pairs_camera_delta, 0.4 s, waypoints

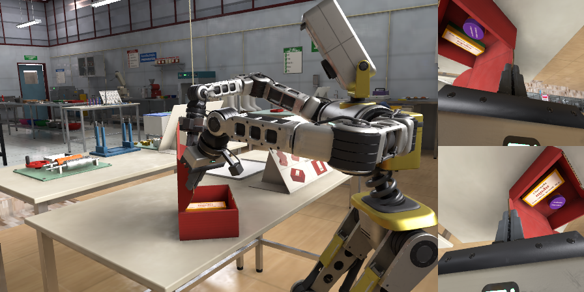R -100 23 1243, -13 99 -4, 84 9 -53, 2. L -70 99 928, -39 73 56, -73 12 -67, 2. Base. Camera 432, -3 -98 -18

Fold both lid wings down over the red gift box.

R: position x=+31 y=+9 z=-19 rotation rx=-1.6 ry=+28.6 rz=+10.5 grip=-2 | L: position x=+27 y=+0 z=+29 rotation rx=+0.8 ry=-29.7 rz=-0.4 grip=-2 | base forward=+0 left=+0 turn_left=+0.0
